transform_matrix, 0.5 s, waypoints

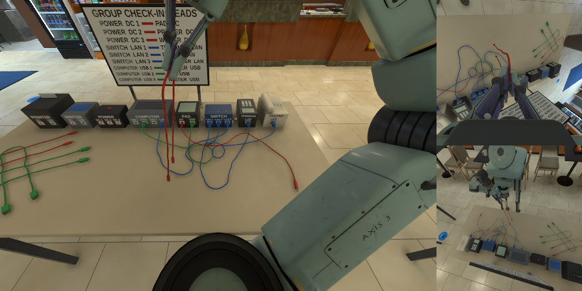R 522 76 1203, 12 46 -88, 8 88 47, 3. Base. Head 0 46. Camera 236 0 1295, 70 0 -72, 0 -100 0
matrix: -0.990 0.082 0.117 0.522 0.127 0.877 0.464 0.076 -0.065 0.474 -0.878 1.203; gripper: 0.003
base: 0.000 0.000 0.000
head: -0.001 0.801

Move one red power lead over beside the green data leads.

matrix: -0.995 -0.073 -0.062 0.480 -0.089 0.951 0.295 0.247 0.038 0.299 -0.954 1.119; gripper: 0.000
head: 0.001 0.801
